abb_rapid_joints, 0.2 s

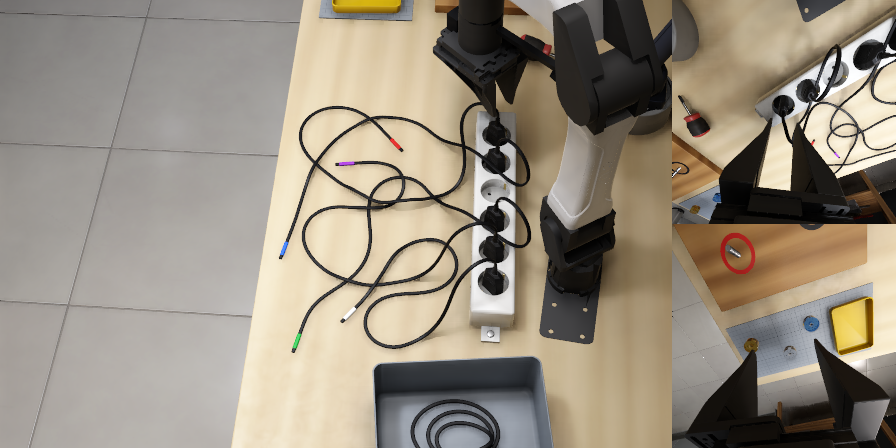R joints 0 28 72 83 89 -1, 398 -296 967, -5 2 -100, -2 100 2, 75. L joints 51 0 106 75 89 13, 190 118 965, -3 1 -100, 61 79 -1, 30. Camera 147 1047 2074, 17 -52 -83, -97 -22 -6
T_ROB_R: MoveAbsJ [0.1,27.5,71.8,83.3,88.6,-1.0], vmax, fine, tool0;
T_ROB_R: g_MoveTo 75.0;
T_ROB_L: MoveAbsJ [51.2,0.0,106.2,75.2,89.1,13.3], vmax, fine, tool0;
T_ROB_L: g_MoveTo 29.9;

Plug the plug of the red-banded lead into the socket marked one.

T_ROB_L: MoveAbsJ [51.2,-0.1,99.7,81.7,89.1,13.3], vmax, fine, tool0;
T_ROB_L: g_MoveTo 29.4;
